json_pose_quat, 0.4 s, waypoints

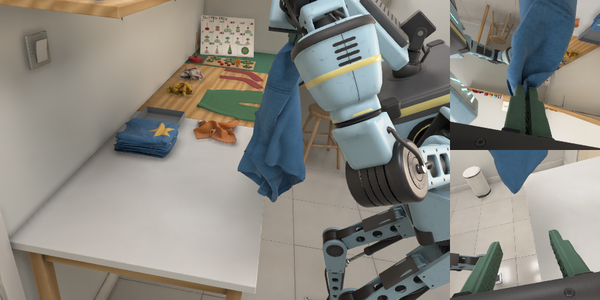R 443 -104 214, -1 85 -53, 100 1 -1, 60. L 446 230 555, -1 -86 -51, 100 -1 0, 3. Base. Camera 489 992 691, 9 -87 -49, -98 -15 9
{"right": {"position": [0.443, -0.104, 0.214], "rotation": [0.347, -0.618, -0.619, -0.338], "gripper": 0.060}, "left": {"position": [0.446, 0.230, 0.555], "rotation": [0.349, 0.615, 0.612, -0.353], "gripper": 0.003}, "base": [0.000, 0.000, 0.000]}

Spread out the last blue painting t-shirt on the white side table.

{"left": {"gripper": 0.006}, "base": [-0.075, 0.059, 0.001]}
